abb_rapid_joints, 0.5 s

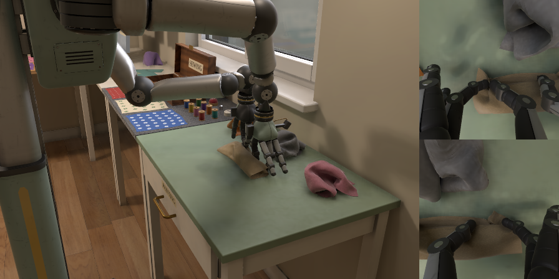R joints 85 4 -125 67 -55 9 -113, 573 -51 778, 0 0 -100, 0 -100 0, 44, tips 0 -32 145, 23 98 133, 0 30 146, -23 102 129. L joints 26 -6 -22 74 27 -101 73, 588 83 791, 0 -2 -100, -22 -98 2, 0, tips 0 10 144, 23 -86 142, 0 -7 145, -23 -77 145. Torso joints 774. Base. Camera -33 -996 1327, 38 84 -39, 91 -41 -1
T_ROB_R: MoveAbsJ [85.4,4.2,-125.1,66.7,-55.4,8.6,-113.3], vmax, fine, tool0;
T_ROB_R: g_MoveTo 43.8;
T_ROB_R: Set_thumb [0.0,-31.7,145.0];
T_ROB_R: Set_index [23.0,98.0,133.2];
T_ROB_R: Set_middle [0.0,29.8,146.3];
T_ROB_R: Set_ring [-23.0,102.4,128.9];
T_ROB_L: MoveAbsJ [26.0,-6.1,-21.6,73.8,27.2,-100.9,72.5], vmax, fine, tool0;
T_ROB_L: g_MoveTo 0.0;
T_ROB_L: Set_thumb [0.0,9.5,144.1];
T_ROB_L: Set_index [23.0,-86.3,141.7];
T_ROB_L: Set_middle [0.0,-7.4,145.2];
T_ROB_L: Set_ring [-23.0,-77.4,145.5];
Set_torso [773.9];
Set_base [0.0,0.0,0.0];

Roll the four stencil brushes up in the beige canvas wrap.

T_ROB_R: MoveAbsJ [85.2,4.3,-125.1,66.7,-55.1,8.4,-113.3], vmax, fine, tool0;
T_ROB_R: g_MoveTo 30.8;
T_ROB_R: Set_thumb [0.0,-25.2,143.8];
T_ROB_R: Set_index [23.0,98.0,132.7];
T_ROB_R: Set_middle [0.0,20.8,144.7];
T_ROB_R: Set_ring [-23.0,97.9,132.9];
T_ROB_L: MoveAbsJ [26.1,-6.1,-21.5,73.7,27.2,-100.9,72.5], vmax, fine, tool0;
T_ROB_L: Set_thumb [0.0,4.9,141.9];
T_ROB_L: Set_index [23.0,-86.5,141.6];
T_ROB_L: Set_middle [0.0,-0.5,142.2];
T_ROB_L: Set_ring [-23.0,-77.2,145.6];
